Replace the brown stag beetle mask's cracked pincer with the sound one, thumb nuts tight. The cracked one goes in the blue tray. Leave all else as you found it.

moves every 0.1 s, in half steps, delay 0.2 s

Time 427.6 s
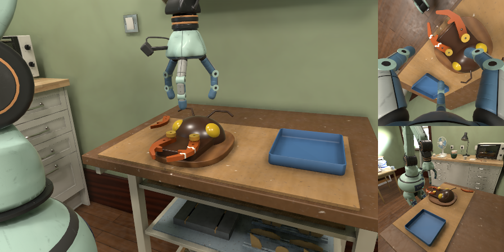C519 R501534405500600499531500595101t500437647i549529647m451529647e447421360

R502506508500610500500t500508500i490494500m510494500
R502508508501610498500t500508500i490494500m510494500
R502508508501610498500t500509500i489494500m511494500
R505508507500608500500t500511500i489494500m511494500
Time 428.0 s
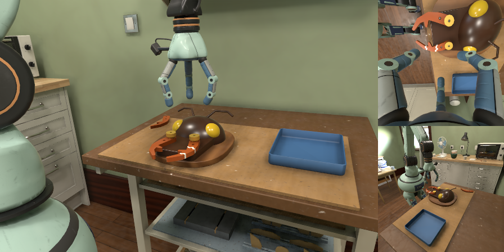C519 R501535407500600499591500541077t500447647i538522647m462522647e449421361

R505508507500612500500t500512500i495497500m505497500
R502510508501610498500t500512500i495497500m505497500
R502512508501608498500t500512500
R502514508500608500500t500505498i491495497m509495497
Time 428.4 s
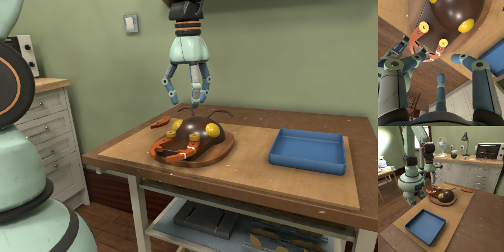C519 R502537409500600499591500459053t500460647i527516647m473516647e450422363

R504518509502610501500t500517493i476486488m524486488
R502522508500610500500t500505499i495497498m505497498
R502532508500610500500t500513497i489494495m511494495
R502538508501606498500t500494504i514508506m486508506
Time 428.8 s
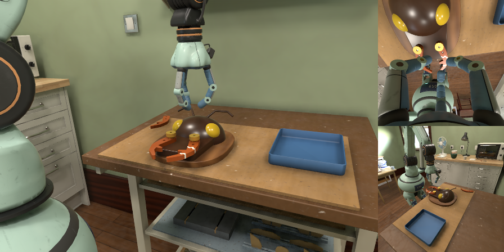C519 R503540411500600500532500405020t500475643i513507641m487507641e452423365

R501538505500592500500
R501532505500574500500
R501518503500542500500
hold
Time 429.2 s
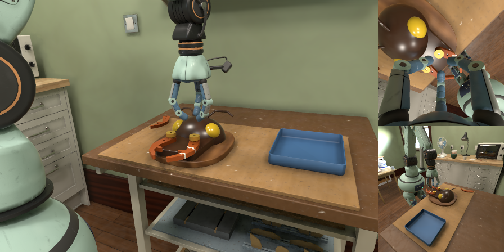C519 R503548412500600500460500408035t500473646i521512646m479512646e456426369

R500500500
hold
hold
R499514502500506500500
R498526503500512500500
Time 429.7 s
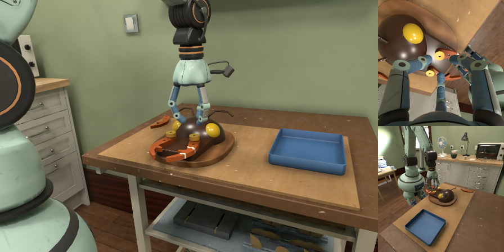C519 R503549412500600500450500414041t500471647i525514646m475514646e458427371

R497534505500512500500
R498534503501508498500
R499532502
R500526500
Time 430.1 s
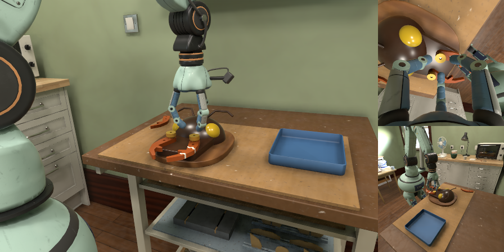C519 R503553413500600500445500417041t500471647i525514646m475514646e460429373

R500522500
R500516500
hold
hold
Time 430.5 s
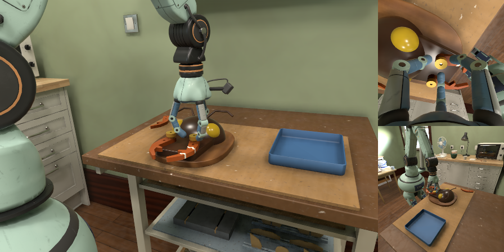C519 R503560413500600500443500418041t500471647i525514646m475514646e463431376

hold
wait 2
Rt500505500i496498500m504498500
hold
Rt500505500i496498500m504498500
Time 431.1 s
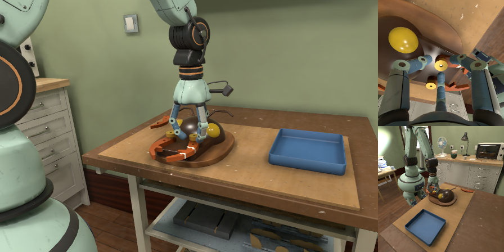C519 R503561414500600500443500418041t500471647i525514646m475514646e463431376

Rt500505500i496498500m504498500
Rt500505500i496498500m504498500
Rt500505500i496498500m504498500
Rt500505500i496497500m504497500
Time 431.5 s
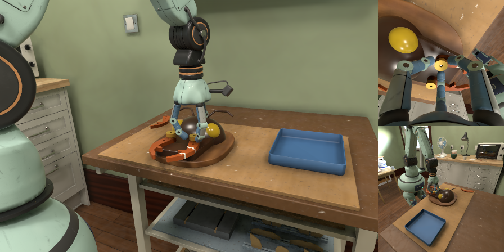C519 R503561414500600500443500418029t500478647i520512646m480512646e463431376

Rt500500499i500499500m504497500
Rt500504498i496497498m504498498
Rt500510495i488493494m511494494
R500502500t500514494i485492492m514492492
hold
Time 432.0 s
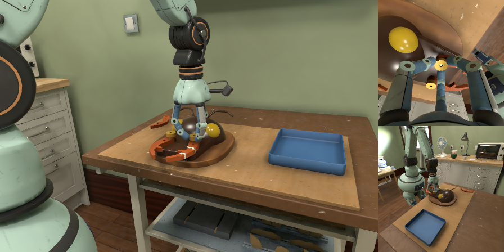C519 R503561414500600500443500418024t500480647i518510647m483510647e463431376

R500500500500492500500t500512495i487492493
R500500500500478500500
R498500499500470500500i487491493
R498500499500472500500
